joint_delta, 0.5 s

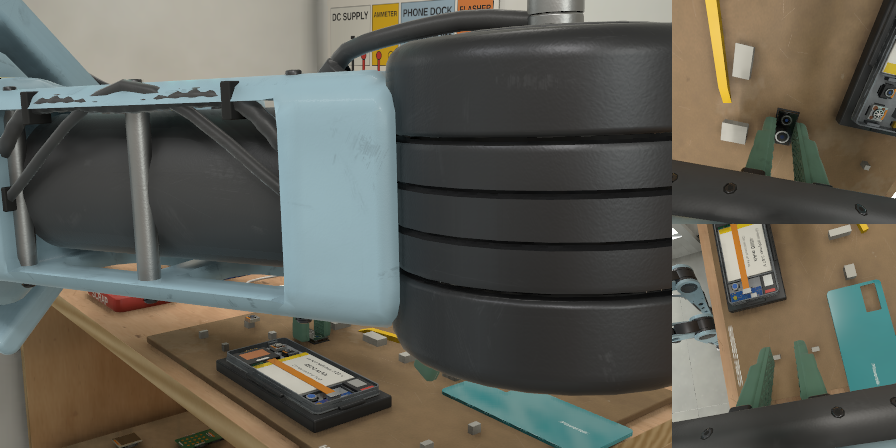R joints -14 95 45 118 113 -69 -50, 426 -356 884, 10 44 -89, 97 -22 0, 22. L joints 120 -9 -94 59 -89 86 -35, 543 -104 821, 0 -1 -100, -98 21 0, 18. Torso joints 330. Base. Camera -87 -682 1122, 74 64 -21, 65 -76 0

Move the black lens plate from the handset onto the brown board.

R402663534420576594468500 L503501502502503503501512 T502 B500500500
